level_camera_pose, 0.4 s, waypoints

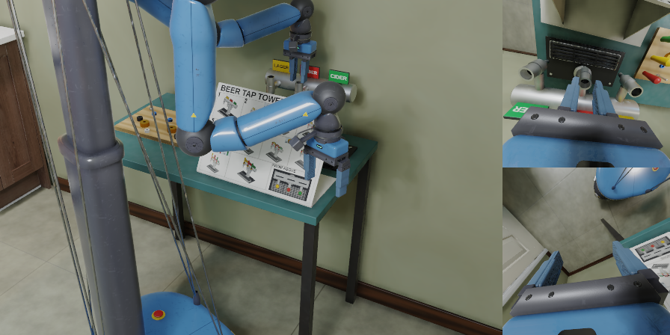R 176 739 1196, 2 100 0, -64 1 76, 94. L 150 688 1763, -1 100 0, -87 -1 49, 28. Base. Camera 969, 0 50 86, 100 1 0
R544685549502600500436501576094 L538672691499600500413499549028 B500500500

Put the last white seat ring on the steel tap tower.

L522668694502600503412500548028
